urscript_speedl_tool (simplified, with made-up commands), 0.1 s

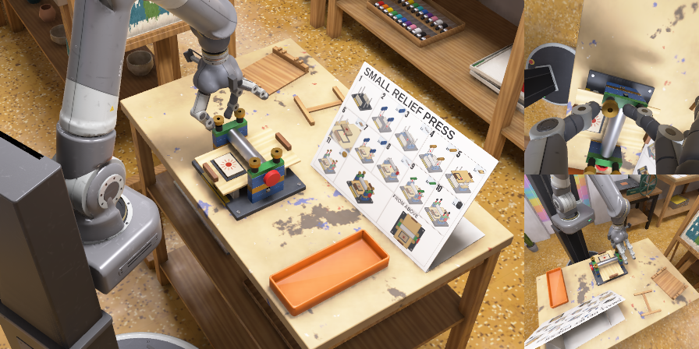R -108 1153 1347, 0 100 0, 71 0 70, 35, tips 0 -31 175, 30 125 157, 0 28 178, -30 124 157. Base. Camera 1305, 0 71 71, 100 0 0

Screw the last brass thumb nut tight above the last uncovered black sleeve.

speedl(in_tool([0.001, 0.000, 0.004, -0.01, 0.00, -1.94]), a=5)
rq_move(195)
set_thumb([0.000, 0.000, 0.000])
set_index([0.000, 0.000, 0.000])
set_middle([0.000, 0.000, 0.000])
set_ring([0.000, 0.000, 0.000])
set_base([0.000, 0.000, 0.00])
